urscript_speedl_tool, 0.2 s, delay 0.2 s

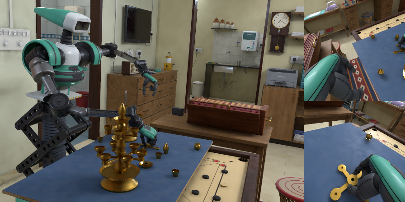R 13 531 1507, -1 93 37, 100 0 3, 11, tips 15 29 124, 15 67 125, 7 44 69, -10 40 61, -21 40 55. L 1 329 1885, -13 93 -34, -93 0 37, 28, tips 15 -17 124, 15 -77 125, 6 -43 74, -10 -40 66, -21 -39 59. Base. Camera 581, 1 20 98, 100 -6 0

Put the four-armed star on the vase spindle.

speedl(in_tool([0.056, -0.006, -0.141, 0.02, 0.00, -0.04]), a=5) # right
rq_move(255) # right
set_thumb([0.000, 0.006, -0.005]) # right
set_index([0.000, 0.000, 0.000]) # right
set_middle([0.000, 0.000, -0.009]) # right
set_ring([0.000, 0.002, -0.008]) # right
set_little([-0.001, 0.003, -0.006]) # right
speedl(in_tool([0.000, 0.000, 0.000, 0.00, 0.00, 0.00]), a=5) # left
rq_move(179) # left
set_thumb([0.000, 0.000, 0.000]) # left
set_index([0.000, 0.000, 0.000]) # left
set_middle([0.000, 0.000, 0.000]) # left
set_ring([0.000, 0.000, 0.000]) # left
set_little([0.000, 0.000, 0.000]) # left
set_base([0.000, 0.000, 0.00])
